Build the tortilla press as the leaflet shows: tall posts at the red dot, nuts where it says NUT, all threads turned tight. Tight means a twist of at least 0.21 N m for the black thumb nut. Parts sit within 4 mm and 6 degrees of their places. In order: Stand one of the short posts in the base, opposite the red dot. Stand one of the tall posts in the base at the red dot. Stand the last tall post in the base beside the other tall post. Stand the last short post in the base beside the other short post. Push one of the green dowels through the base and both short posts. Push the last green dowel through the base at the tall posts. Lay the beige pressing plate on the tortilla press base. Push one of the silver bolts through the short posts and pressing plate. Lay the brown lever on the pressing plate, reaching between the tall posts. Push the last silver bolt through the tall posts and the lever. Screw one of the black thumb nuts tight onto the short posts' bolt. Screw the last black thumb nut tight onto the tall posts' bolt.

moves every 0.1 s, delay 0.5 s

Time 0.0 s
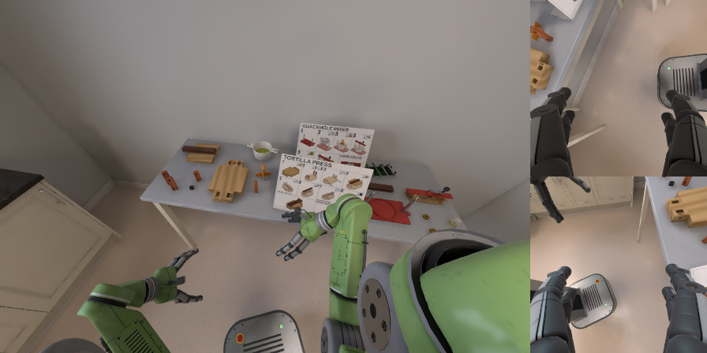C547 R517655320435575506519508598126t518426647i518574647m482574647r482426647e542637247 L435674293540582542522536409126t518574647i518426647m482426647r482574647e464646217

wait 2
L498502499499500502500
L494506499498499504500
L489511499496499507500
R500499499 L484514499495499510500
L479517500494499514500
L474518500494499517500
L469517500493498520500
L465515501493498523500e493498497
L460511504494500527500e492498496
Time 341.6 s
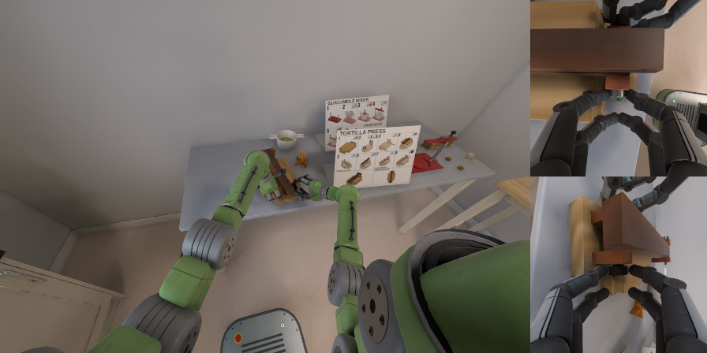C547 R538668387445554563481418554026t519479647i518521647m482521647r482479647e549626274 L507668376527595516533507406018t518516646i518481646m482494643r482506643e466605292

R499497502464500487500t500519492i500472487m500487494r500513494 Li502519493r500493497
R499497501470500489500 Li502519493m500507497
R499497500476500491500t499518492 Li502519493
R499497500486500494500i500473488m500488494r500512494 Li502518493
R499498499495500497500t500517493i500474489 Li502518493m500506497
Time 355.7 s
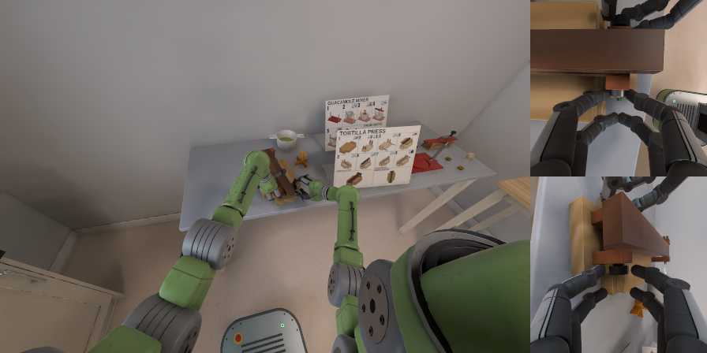C547 R538667387445553564482417553034t519475647i518525646m482524646r482475646e549626273 L507668376527595516533507406018t518516646i518482646m482494642r482506642e466605292

R499497502464501486500t500521491i500476490m500477490r500523489
R499496501468500488500t500522490i500475488m500476488r500524487
R499495501474500490500t500513495i500484494m500491496r500509496
R499494501483500493500t500508497i500488496m500500501r500500501
R499495500492500497500t500507498i500490497m500503502r500497502
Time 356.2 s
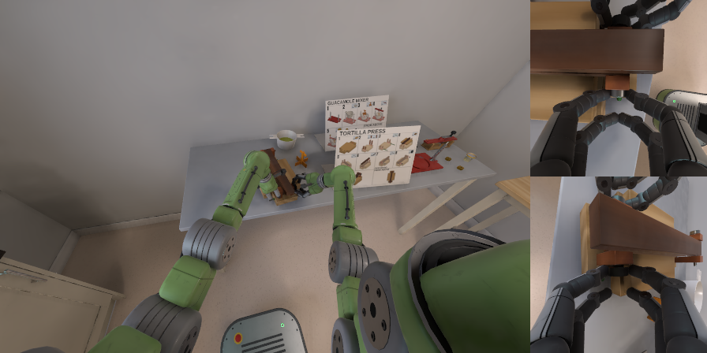C547 R538668388453579539473445579025t519480647i518521646m482518646r482483646e551616288 L507668376527595516533507406018t518516646i518482646m482494642r482506642e466605293

Rt500506498i500492498m500504502r500496502e499515504
R500496498t500506498i500494498m500504501r500496501
Rt500505498i500495498m500505501r500495501
Rt500504498i500495498m500505501r500496501
R499497499r500497501
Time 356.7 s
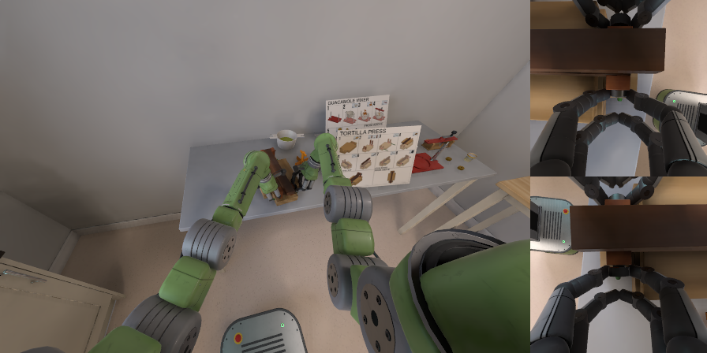C547 R538668386470595492467498595019t519483646i518519646m482507642r482494642e549597315 L508668376527595516533507406018t518516646i518482646m482494642r482506642e466605291

Rt500506498i500492497m500499500r500500501e500512500
R499496499t500508497i500490496m500496499r500504499
Rt500509497i500488496m500494498r500506498
Rt500510496i500487495m500494498r500506497e500504501
Rt500511496i500486495m500495498r500505498
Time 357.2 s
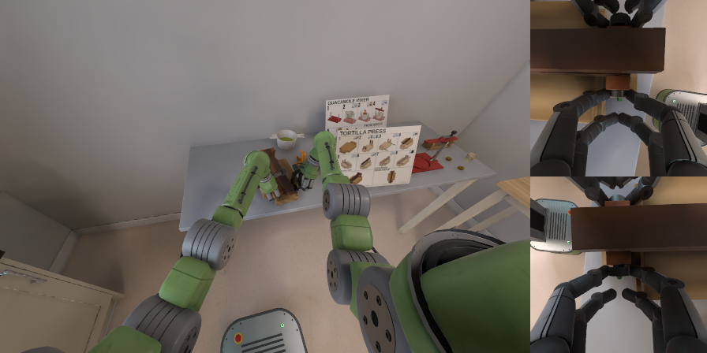C547 R538668386471595490467500595022t518482647i518520646m482513644r482488644e549598316 L507668376527595516533506406018t518516646i518482646m482494642r482506642e466605291

Rt500512495m500496498r500504498
R500495498t500510497i500488496
R500495498501500500500t500504499i500496499m500499500r500501500
R500496498503500501500t500499500i500501500m500501501r500499501
R500497498508500503500t500498500m500502501r500498501
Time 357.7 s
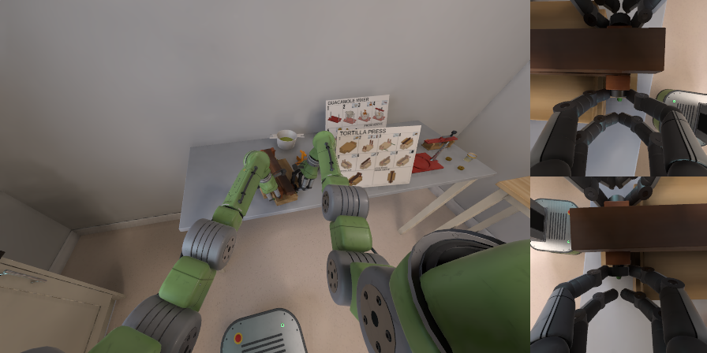C547 R538668387471595490467500594021t518482647i518519646m482509643r482492643e549600315 L507668376527595516533506406018t518516646i518482646m482494642r482506642e466605291

R500498497514500506500t500498499i500502499m500503500r500497500
R500500495523500509500t500499499i500502499m500503500r500496500
R500501495531500512500t500496499i500505500m500508501r500492501
R500501494537500513500m500511502r500488502
R500502495541500514500i500503501m500511503r500488503
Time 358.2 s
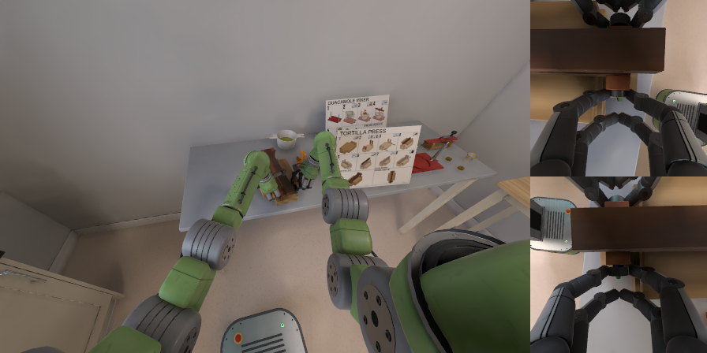C547 R538667387470595493467496594024t518480648i518520647m482508643r482493643e549601314 L507668376527595516533506406018t518516646i518482646m482494642r482506642e466605291

R500502495538500513500i500500501m500509503r500491503
R501503496530501511500r500494502
R501502498519501507500m500503501
Rm500502500
hold
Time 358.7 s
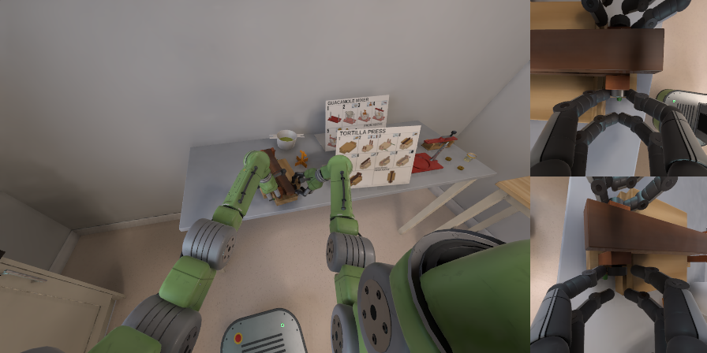C547 R538667387454579539472445579034t518475647i518525646m482517644r482484644e550618290 L507668376527595516533507406018t518516646i518482646m482494642r482506642e466605292

Rr500499500
hold
hold
hold
R498501499
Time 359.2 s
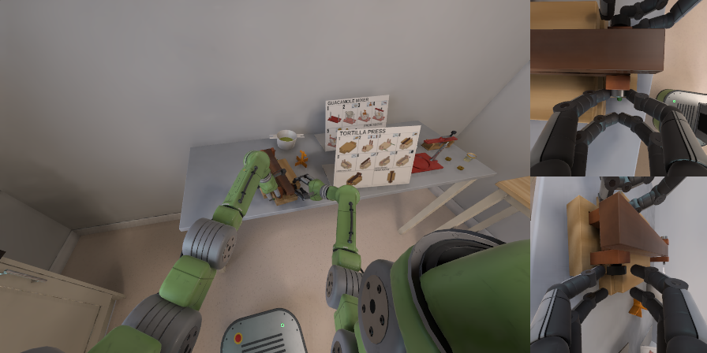C547 R538667387445553565482417553034t518475647i518525647m482524646r482476646e549631273 L507668376527595516533507406018t518516646i518482646m482494642r482506642e466605292

hold
R499500498
R499499498501500500500
hold
Rt500501500i500497499m500499500r500501500
R500499499499500500500t500505500i500494499m500496500r500504500
R500499500498500499500
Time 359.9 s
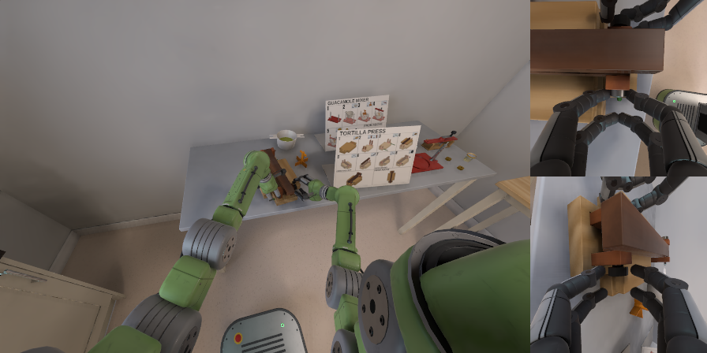C547 R538667387445553564482417553034t518475647i518525647m482525646r482475646e549631273 L507668376527595516533507406018t518516646i518482646m482494642r482506642e466605292

R500498500493499497500t500505500i500495500m500496500r500504500
R499498500486499495500t500505500i500501500m500496500r500504500
R498498501475500492500t500499500m500496500r500504500
R498498502464500488500t500505499i500492498m500494499r500505499
R499496503461500486500t500520491i500469486m500473487r500527487
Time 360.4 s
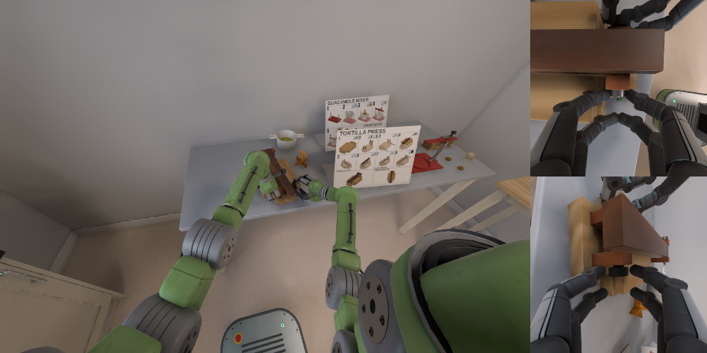C547 R538668387445553565482417553030t518476647i518522647m482524646r482476646e549631273 L507668376527595516533507406018t518516646i518482646m482494642r482506642e466605292

R499496502463500486500t500534481i500453471m500457472r500543472
R499497501467500488500t500535479i500455470m500462473r500538473
R499496500473500490500t500531483i500460476m500474483r500526483
R499496500480500492500t500528486i500463480m500478487r500522487
Rt500525488i500465483m500481490r500519490e497497524
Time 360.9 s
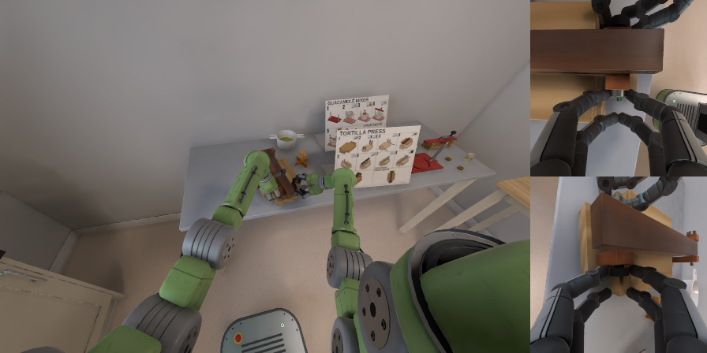C547 R538668387452577541474442577025t518480647i518521646m482518646r482482646e551622286 L507668376527595516533507406018t518516646i518482646m482494642r482506642e466605293

R500497499497500498500t500524489i500467484m500482491r500518491
R500498498500500500500t500523490i500468485m500483492r500517492
Rt500521491i500470486m500485492r500515492
Rt500519492i500473488m500488494r500512494
Rt500517493i500476490m500491495r500509495
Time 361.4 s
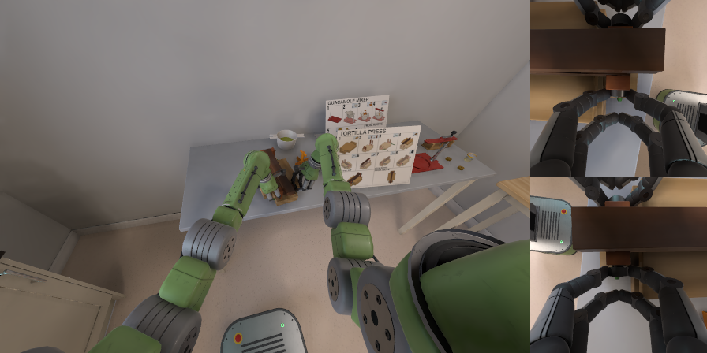C547 R538668387469595493467497594019t518482646i518517645m482505641r482495641e550601314 L508668376527595516533507406018t518516646i518482646m482494642r482506642e466605292

Rt500511496i500484494m500494497r500506497
R500498498501500500500t500503499i500496499m500498499r500502499
R500499498504500501500t500499500i500501500m500501500r500499500
R500499498510500503500i500501500
R500499497517500506500t500499500i500501500m500501500r500499500
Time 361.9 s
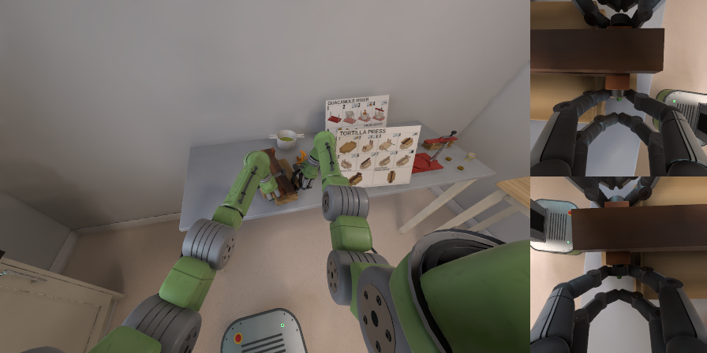C547 R538668387470595490467500595020t518482646i518518646m482505642r482495642e549600316 L508668376527595516533507406018t518516646i518482646m482494642r482506642e466605292

R500500495527500510500t500498500i500502500m500502500r500498500
R500501495535500513500t500494500i500506500m500510502r500490502
R500501494540500514500t500493500i500507500m500513503r500487503
R500501495542500515500t500496500i500505500m500513503r500487503
R500501496535500512500t500501500i500501500m500510502r500490502
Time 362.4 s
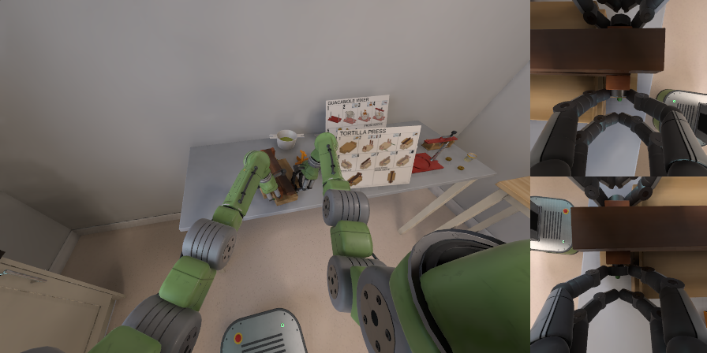C547 R538668387468595500467489594024t518480647i518520647m482507642r482493642e550606307 L508668376527595516533507406018t518516647i518482646m482494642r482506642e466605291

R501501498525500509500t500502500i500499500
R500501499514501505500r500496501 Lt501488495i499518492
R500501499506501502500i500499500m500502501r500498501 Li499518492
Li499518492
Lt500487495i499518493m500507497r500493497
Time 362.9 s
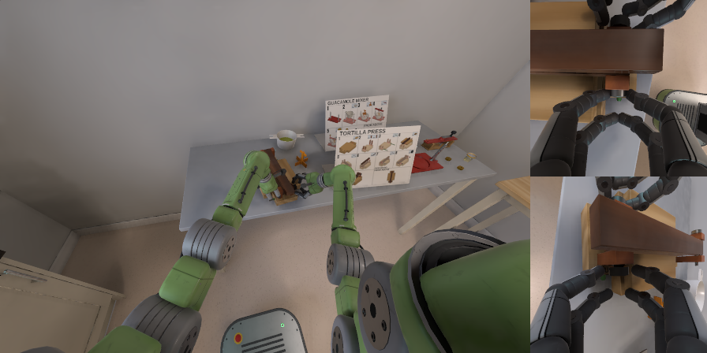C547 R538667387450571549475434571037t518473647i518526647m482519645r482482645e550625281 L507668376527595516533507406018t518516646i518482646m482494642r482506642e466605292

Rt500503500i500498500m500498500r500502500 Lt500486494i499520492m500508496r500492496
R498499499499500500500t500505500i500495500m500495500r500505500 Li499520492
R498499500498499499500t500505500i500495500m500495500 Li499519492
R498499500493499497500t500505500i500495500m500495500r500505500 Li499519492
R498498500485500495500t500504500i500495500m500495500r500505500
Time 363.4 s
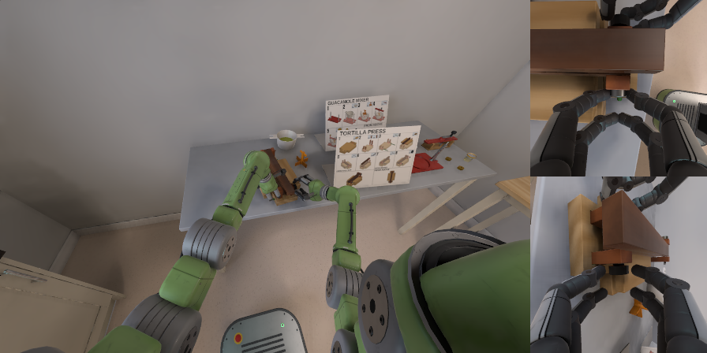C547 R538667387445553565482417553034t518475647i518526647m482525646r482475647e549631273 L507668376527595516533507406018t519516647i518482645m482494642r482506642e466605292

R498497501473500491500t500506498i500491497m500491497r500509497
R498497502463500487500t500521490i500470486m500471486r500529486
R498497502461500486500t500527485i500462478m500465479r500535479
R499497502463500487500t500520491i500472487m500481490r500519490 Li499520492m500509496r500491496
R499497501467500488500t500515494i500478491m500492497r500507497
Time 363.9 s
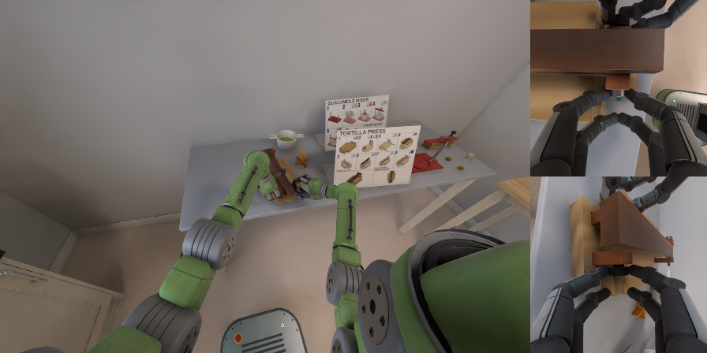C547 R538668387446559560479422558024t518481647i518521647m482520647r482480647e550630275 L507668376527595516533507406018t519516647i518482645m482494642r482506642e466605292

R499497501473500490500t500515493i500477490m500492496r500508496
R499497500481500493500m500491496r500509496
R500497499491500496500i500478491m500491496r500509496
hold
Rt500517493i500476490m500490495r500510495
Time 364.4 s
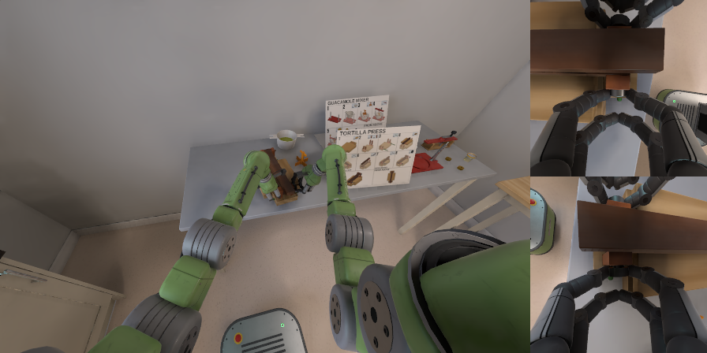C547 R538668387462592511468476592019t518483646i518518646m482505641r482495641e551612300 L508668376527595516533507406018t519516646i518482646m482494642r482506642e466605292

hold
Lt500486495i500519493m500508497r500492497
Rt500510496i500485495m500494497r500506497
R499498499501500501500t500502499i500497499m500499499r500501499
R499499499504500502500t500499500i500501500m500501500r500499500 Lt500488495i500518493m500506497r500494497
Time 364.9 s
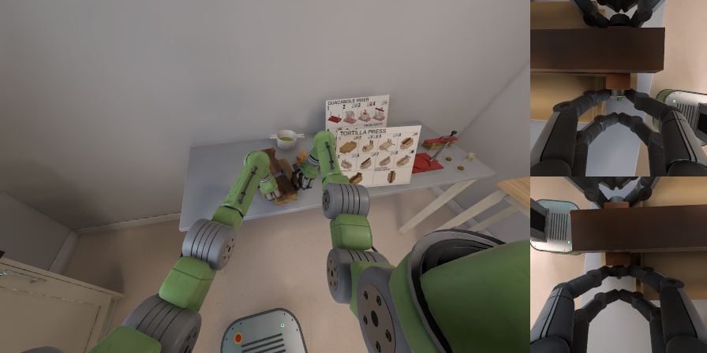C547 R538668387471595489467501594020t518482646i518518646m482506642r482494642e549599316 L508668376527595516533507406018t519516646i518482646m482494642r482506642e466605292

R500499498511500504500t500499500i500501500m500501500r500499500 Lt500489496i500516494m500504498r500496498
R500500496518500506500t500499500i500502500m500502500r500498500 Lt500491496i500514495m500502499r500498499
R500500495526500509500t500498500i500502500m500502500r500498500 Lt500491497i500513496m500501499r500499499
R500500495531500511500t500494500i500506500m500510502r500490502 Lt500492497i500512496
R500500495536500513500m500513503r500487503 Lt500491497i500513496m500502499r500498499
R500501496541500514500t500497500m500513504r500487504 Lt500490496i500514495m500503499r500497499
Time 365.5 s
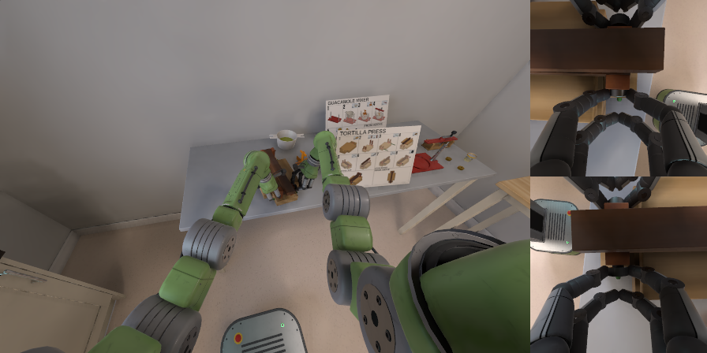C547 R538668387469595492467498594023t518481646i518519646m482507642r482493642e549600315 L508668376527595516533507406018t519516647i518482646m482494643r482506643e466605292

R500501496537500513500i500501500m500509503r500491503 Lm500504499r500496499
R501501497528501510500i500499500m500506502r500495502
R501501499517501506500r500497501
Li501514495m500503498r500497498
Lt500491497i501513496m500502499r500498499
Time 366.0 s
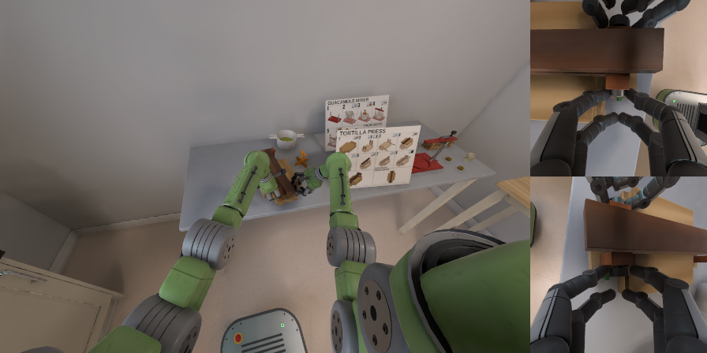C547 R538668387454582535472450582033t518475646i518525646m482515643r482485643e551618289 L507668376527595516533507406019t519516647i518481646m482493643r482507643e466605292

Rr500499500 Li501512496
Rm500499500r500501500 Li501513495
Rt500504500i500496500m500495500r500505500 Li501513495
R499500499499500499500 Li501513496
R498499500494499498500t500504500i500496500m500495500r500505500 Li501512496r500498499
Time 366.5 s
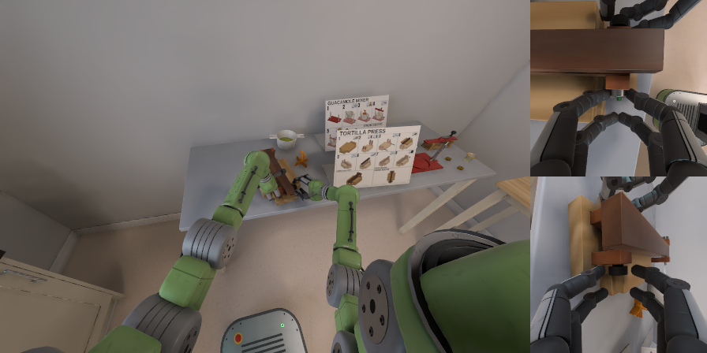C547 R538667387445553564482417553034t518475646i518525646m482524647r482476647e549629273 L507668376527595516533507406019t519516647i518481646m482494643r482506643e466605292

R498498500487499496500t500504500i500496500m500495500r500505500
R498497501476500491500t500504500i500496500
R498497502464500487500t500504500i500496500r500502500 Lt500492497i501512496m500501499r500499499
R499497502460500486500t500507498i500489497m500489496r500511496 Li501511496
R499497502463500487500t500517492i500475489m500476488r500524488 Li501512496
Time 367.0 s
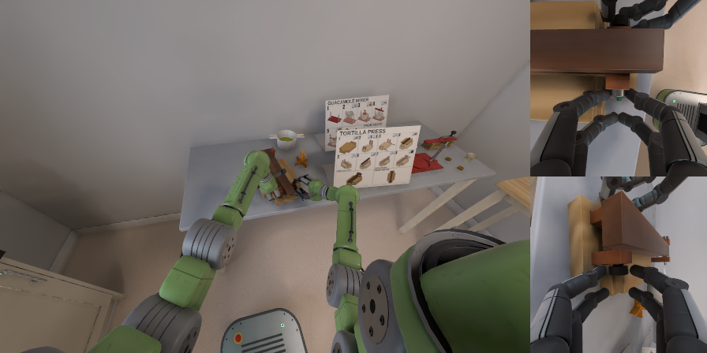C547 R538668387445554564481418553029t518477646i518523646m482521647r482479647e549629273 L507668376527595516533507406019t519516647i518482646m482493643r482507643e466605292

R499497501467500488500t500519491i500473487m500475487r500525487 Li501512495m500502499r500498499
R499497501473500489500t500519492i500474489m500483492r500517492 Lt499490496i501514495m500504499r500496499
R499496500479500492500t500517494i500476490m500487495r500513495 Lt499489495i502515494m500505498r500495498
R499496499489500495500 Li502516494
R500497499t500516494i500477491m500488495r500512495 Lt500489496i502515494
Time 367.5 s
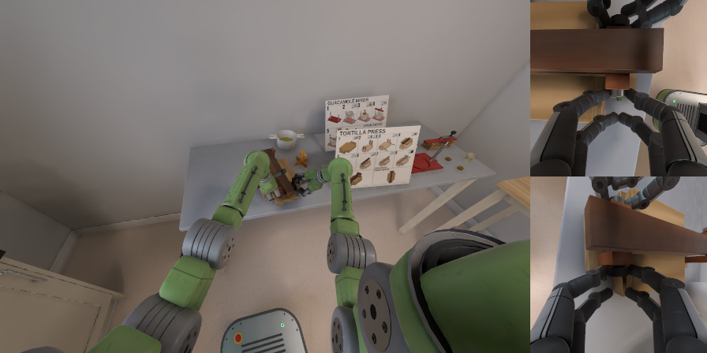C547 R538668388456584530471455584023t518481647i518520647m482515646r482485646e551616293 L507668376527595516533507406019t519516647i518481646m482493643r482507643e466605293

R500498499500500500500t500513495i500481493m500491496r500509496 Li502516494m500505498r500495498
Rt500510496i500485495m500496498r500504498 Lt500487495i502519492m500508496r500492496
Rt500507497i500489497m500499500r500501500 Li502519492
Rt500505498i500493498m500501500r500499500 Lt500488495i502518493m500506497r500494497
R499499499501500500500t500502500i500498500m500499500r500501500 Li502517494
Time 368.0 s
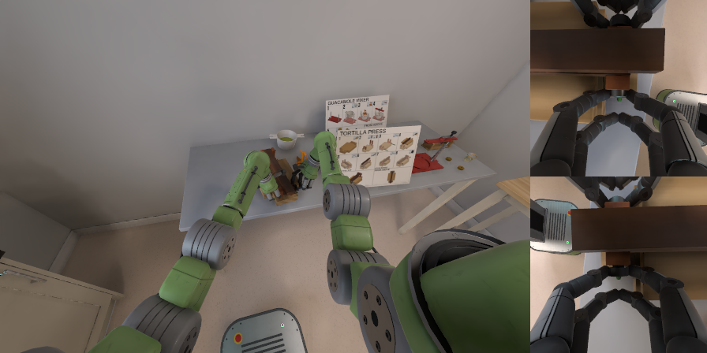C547 R538668387470595490467500594020t518482646i518519646m482505643r482495643e549598316 L508668376527595516533507406019t518516646i518482646m482494643r482506643e466605291

R500499498503500501500t500501500i500501500m500499500r500501500 Lt500489496i502516494m500505498r500495498
R500499497509500503500t500499500m500500499r500500499 Li502516494
R500499497517500506500t500499499i500502499m500501499r500499499 Li502516494
R500500496525500509500t500498499i500502499m500502499r500498499 Li502516494
R500500495530500511500t500494500i500506500m500510501r500490501 Li502515494m500504498r500496498
R500501495535500512500t500494500m500514502r500486502 Li502515494
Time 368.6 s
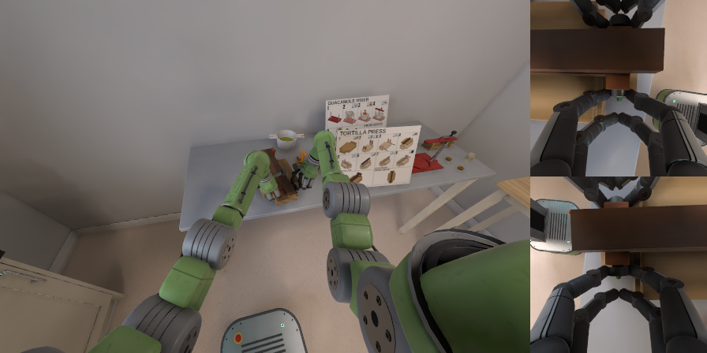C547 R538668387470595490467500594022t518481647i518519647m482507644r482493644e549598316 L508668376527595516533507406018t518516647i518482646m482494642r482506642e466605292

R499501496540500514500t500497500i500503500m500514503r500486503 Lt500490496i502515494
R500501496538500513500 Li502515495
R501501497530501511500i500499500m500505502r500495502 Li502515495m500503499r500497499
R501501498519501507500m500503501r500497501 Li502515495
R500501499509500503500 Li502515494
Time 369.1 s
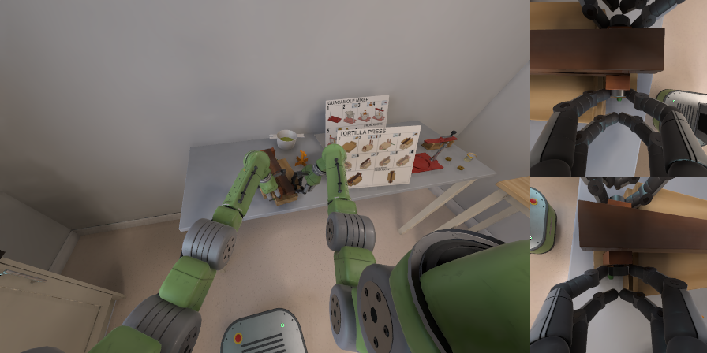C547 R538668387459589521469465588029t518478646i518523646m482510643r482490643e550611297 L507668376527595516533507406019t518516647i518482646m482494643r482506643e466605292

Li502515494r500496498
Li502515494
Li502515495m500504498
R499499498t500505500i500496500m500495500r500505500 Lt500489496i502515495
R499499498499500500500 Li502515494
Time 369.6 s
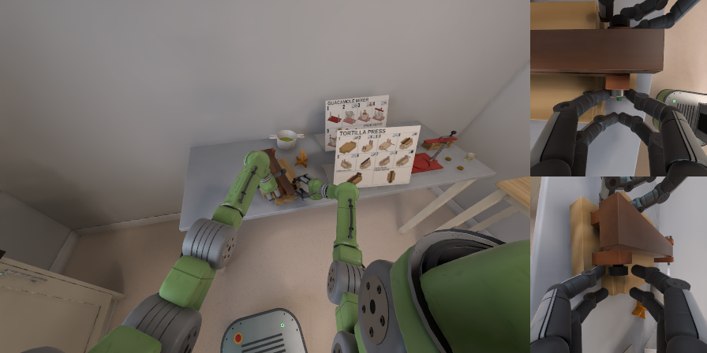C547 R538667387445555563481419555034t518475646i518525646m482524646r482476646e549627274 L507668376527595516533507406019t518516647i518481646m482494643r482506643e466605293

R499498498494500499500t500505500i500496500m500495500r500505500 Li502515494
R499498499488500496500t500505500i500496500m500495500r500505500 Li502515494
R498497501478500492500i500496500 Lt500490496i502515495
R498497502467500488500t500501500i500499500m500499500r500501500 Li502515495
R499497502461500486500t500513494i500480492m500481492r500519492 Li502514495
R499497502462500486500t500525487i500464481m500466481r500534481 Li502515494
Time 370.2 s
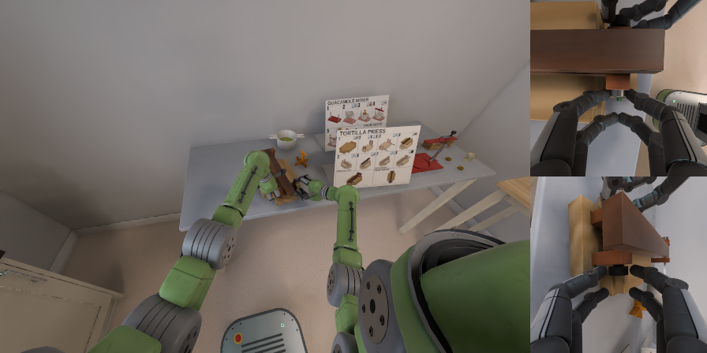C547 R538668387445553564481417553028t518478646i518523646m482522647r482478647e549628273 L507668376527595516533507406019t518516647i518481646m482494643r482506643e466605292

R498497501465500487500t500526486i500463479m500467480r500533480 Li502515494
R499497501472500489500t500524489i500465483m500479488r500521488 Li502515494
R499497500478500491500t500522491i500468485m500482491r500518491 Li502515494
R499497500487500495500t500521491i500469485m500483491r500517491 Lt500489496i502515494
R500497499t500519492i500470487m500484492r500516492 Li502516494m500505498r500495498
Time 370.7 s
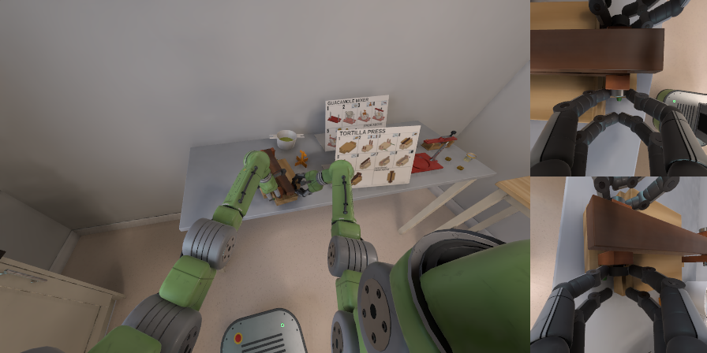C547 R538668387455583532471452583023t518482647i518520646m482515646r482485646e551615291 L507668376527595516533507406019t518516647i518481646m482494643r482506643e466605293

Rt500517493i500474489m500488494r500513494 Li502516494
Rt500515494i500477491m500491496r500509496 Li502516494
Rt500511496i500482494m500493497r500507497 Li502515494m500504498r500496498
R499498499501500500500t500504499i500493498m500497499r500503499 Li502515494
R499499499502500500500t500500499i500501500m500500499r500500499 Li502515494
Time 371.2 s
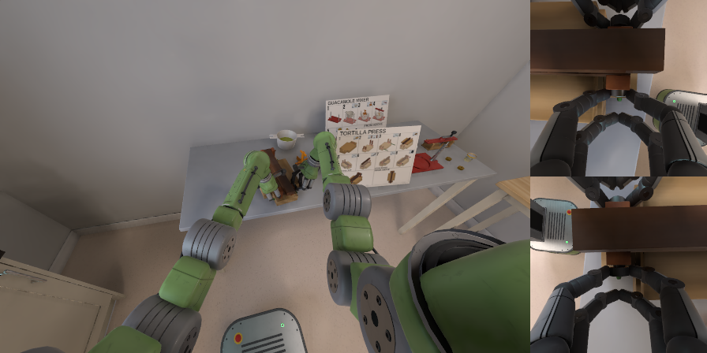C547 R538668387470595490467500594020t518483646i518519646m482505642r482495642e549597316 L508668376527595516533507406019t518516647i518481646m482494643r482506643e466605292

R500499498508500503500t500499500m500501500r500499500 Li502515494
R500499497515500505500t500499500i500502500m500501500r500499500 Li502515494
R500500496523500508500t500499500i500502500m500502500r500498500 Li502515495
R500500496529500511500t500495500i500505500m500506501r500494501 Li502515495
R500501495534500513500t500493500m500513502r500487502 Li502515495
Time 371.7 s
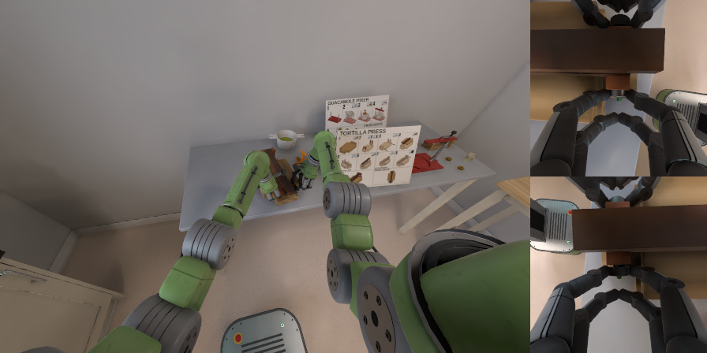C547 R538668387471595490467500594022t518482647i518520646m482506643r482494643e549597316 L508668376527595516533507406019t518516647i518482646m482494643r482506643e466605292

R500501496539500514500t500496500i500502500m500514503r500486503 Li502515494
R500501496539500514500m500511503r500489503 Lt500490496i502515494
R501501496532501511500m500507502r500493502 Li502514495m500503499r500497499
R501501498522501507500 Li502514495
R500501499511501504500 Li502514495
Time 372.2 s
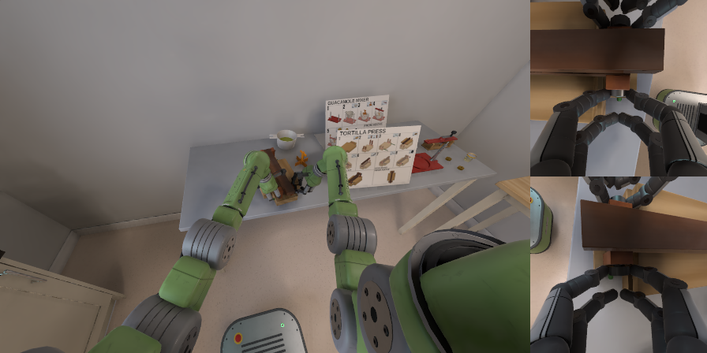C547 R538668387456585530471455584032t518477647i518525647m482512643r482488643e551613292 L507668376527595516533507406019t518516647i518481646m482494643r482506643e466605292

R499500499 Li502514495
Rm500501500r500499500 Li502514495
Li502514495
Rt500504500i500496500m500496500r500504500 Li502514495
R499499499499499499500t500505500i500495500 Li502514495
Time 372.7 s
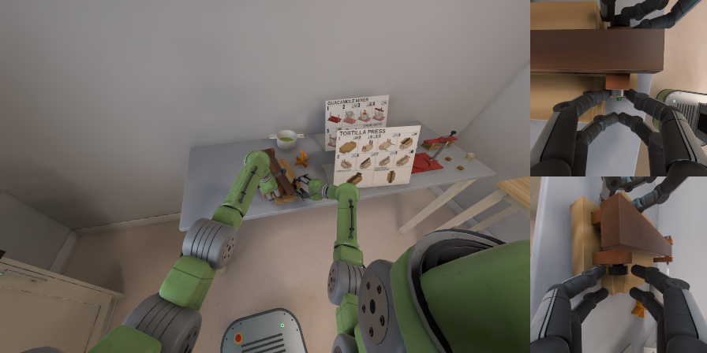C547 R538667387445554564481418554034t518475646i518525647m482524646r482476646e549626274 L507668376527595516533507406019t518516647i518481646m482493643r482506643e466605292

R498499500496499498500t500505500i500495500 Li502514495
R498498500490499496500t500505500i500495500m500496500r500505500 Li502514495
R498498500481499493500t500502500i500498500m500498500r500502500 Li502514495
R498497501469500489500t500512495i500481493m500482493r500518493 Li502514495
R498497502462500486500t500527486i500462478m500464479r500536479 Li502514495
R499497502462500486500i500463479m500467481r500533481 Li503514495
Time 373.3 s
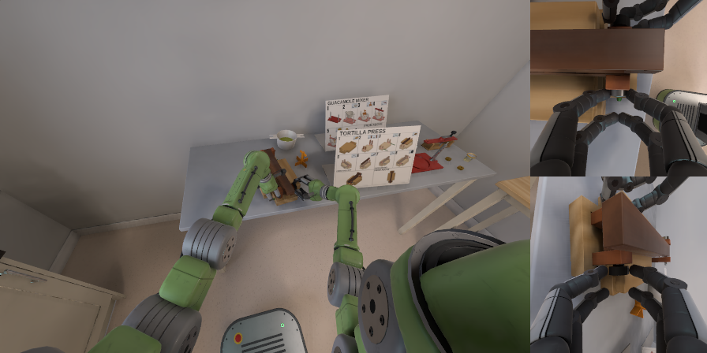C547 R538667387445554563481418554027t518479646i518522647m482521646r482479646e549626273 L507668376527595516533507406019t518516647i518481646m482493643r482507643e466605292

R499497502465500488500t500523489i500467483m500482490r500518490 Li503515495
R499497501470500489500t500522490i500468485m500483492r500516492 Li503515494
R499497501476500491500t500523490i500467484r500517492 Li503515494
R499497500485500494500 Li503515494
R500497499494500497500t500522490i500468485 Li503515494
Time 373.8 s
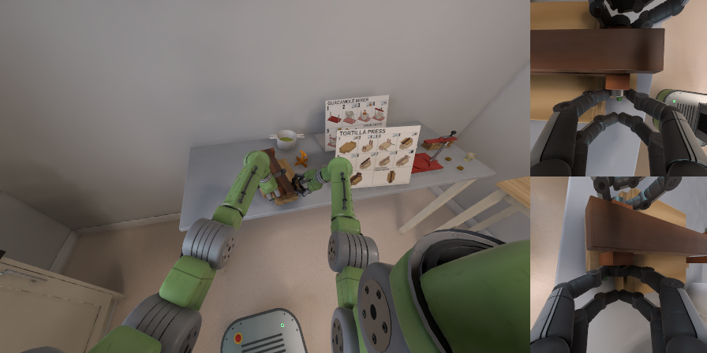C547 R538668387456585529470456584020t518483646i518518646m482505640r482495640e551615290 L507668376527595516533507406019t518516647i518481646m482493643r482507643e466605292

Rt500521491i500470486m500485492r500515492 Li503515494
Rt500519492i500472488m500487494r500513494 Li503515494m500504498r500496498
Rt500516494i500475490m500490496r500510496 Li503515494
Rt500515494i500477491m500492496r500508496 Li503515494
Rt500507497i500489496m500496498r500504498 Li503515494
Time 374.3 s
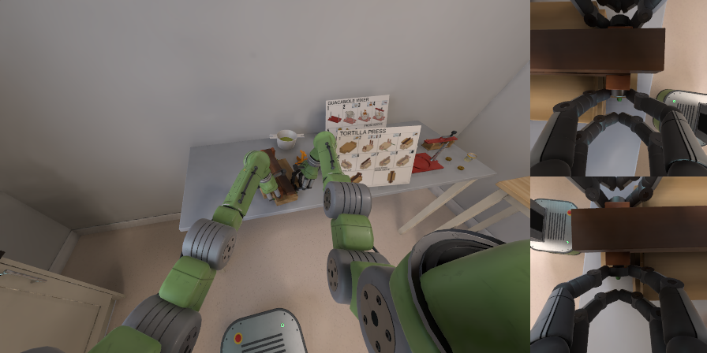C547 R538668387470595490466500594020t518483646i518518646m482505641r482495641e549597316 L508668376527595516533507406019t518516647i518481646m482493643r482507643e466605291

R500498499501500500500t500501500i500499500m500500499r500500499 Li503515494
R500499498506500502500t500499500i500501500m500501500 Li503515494
R500499498513500505500t500499500i500502500m500501500r500499500 Li503515494
R500500497521500507500t500499499i500502500m500502500r500498500 Li503515494
R500500496528500510500t500497499i500503500m500503500r500497500 Lt500489496i503516494
R499500495533500512500t500494499i500505500m500511502r500488502 Li503516494m500505498r500495498
R499500495538500514500t500495500i500503500m500513503r500486503 Li503516494
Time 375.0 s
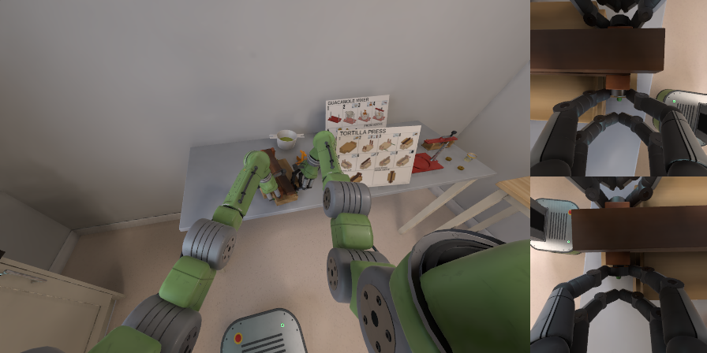C547 R538668387470595490467500594022t518481646i518519646m482506642r482494642e549597316 L508668376527595516533506406019t518516647i518481646m482494643r482506643e466605292

R500501496540500514500t500498501m500513504r500487504 Li503515494m500504498r500496498
R501501496534501512500r500492503 Li503515494
R501501497525501509500m500505502r500495502 Li503515494
R500500499514500505500 Lt500490496i503515494
Li503515494
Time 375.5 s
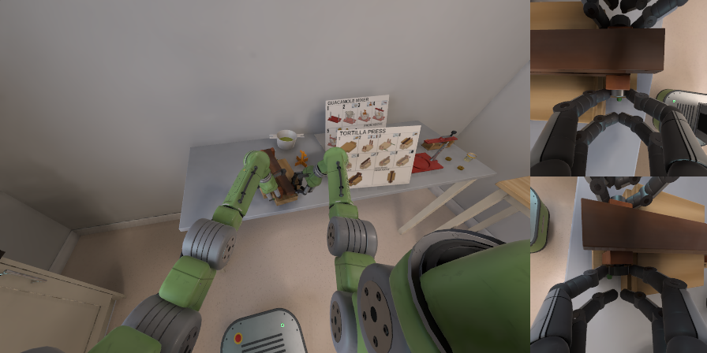C547 R538668387458586527469458586030t518477646i518523647m482511643r482490642e550612294 L507668376527595516533506406019t518516647i518481646m482494643r482506643e466605292

Rm500501500e499524498 Li503515494
Re499524498 Li503515494
Li503516494
Li503516494
Rt500503500i500497500m500497500r500503500 Li503516494
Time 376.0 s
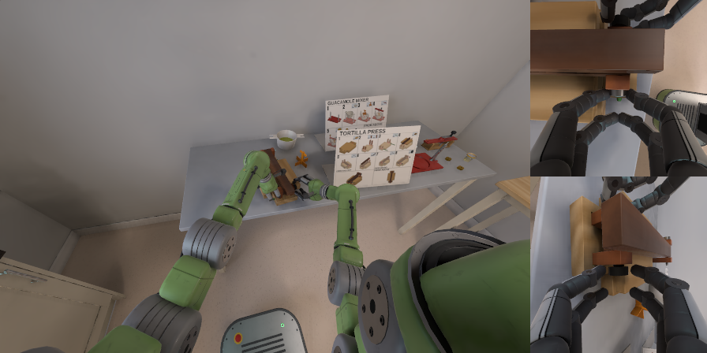C547 R538668387445554563481418554033t518475647i518525647m482524647r482476647e549626274 L507668376527595516533507406019t518516647i518481646m482494643r482506643e466605292

Rt500506500i500495500m500495500r500505500 Li503516494
R499500498498501499500m500495500r500505500 Li503516494
R499499498492500497500t500505500i500495500m500495500r500505500 Li503516494
R499498499484500495500t500501499i500499499m500498499r500502499 Li503516494
R498497501472500491500t500513495i500481493m500482493r500518493 Li503515494
R498497502463500487500t500524488i500466483m500468483r500532483 Li503515494
R498497502461500486500t500529485i500459477m500463478r500537478 Li503516494
